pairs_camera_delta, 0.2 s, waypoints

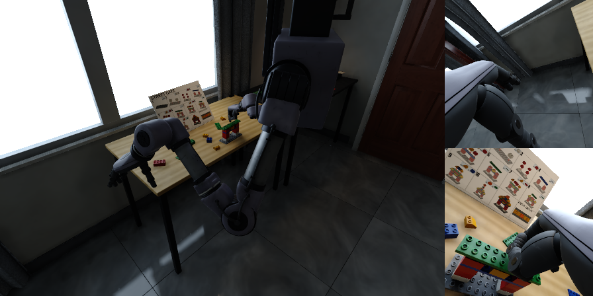R 58 -171 1463, -11 73 68, -62 -59 53, 0, tips 32 56 86, 21 52 126, 5 45 84, -11 41 79, -27 41 80. L -274 106 756, 1 83 55, 96 14 -24, 96, tips 15 12 123, 26 -105 124, 5 -106 125, -16 -106 122, -40 -102 103. Base. Camera 789, -1 -83 -55

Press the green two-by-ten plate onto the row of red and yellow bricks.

R: position x=+0 y=+1 z=+0 rotation rx=-0.2 ry=+0.0 rz=-0.1 thumb thumb_x=-10 thumb_y=-11 thumb_z=-4 index index_x=+0 index_y=-2 index_z=-1 middle middle_x=+0 middle_y=-2 middle_z=-7 ring ring_x=+0 ring_y=-1 ring_z=-13 little little_x=+1 little_y=-4 little_z=-17 | L: position x=+0 y=-1 z=+0 | base forward=-1 left=+0 turn_left=+0.0
